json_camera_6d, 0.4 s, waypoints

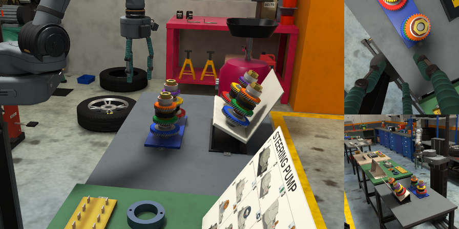R -122 -133 1283, -2 93 38, 100 0 4, 70. Base. Camera 583, 2 -93 -38
{"arm": {"position": [-0.122, -0.133, 1.283], "rotation": [-0.035, -0.380, 0.924, 0.999, 0.002, 0.039], "gripper": 0.070}, "base": [0.000, 0.000, 0.000]}

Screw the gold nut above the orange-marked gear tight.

{"arm": {"position": [-0.125, -0.133, 1.283], "rotation": [-0.035, -0.379, 0.925, 0.999, 0.006, 0.040], "gripper": 0.070}, "base": [0.000, 0.000, 0.000]}
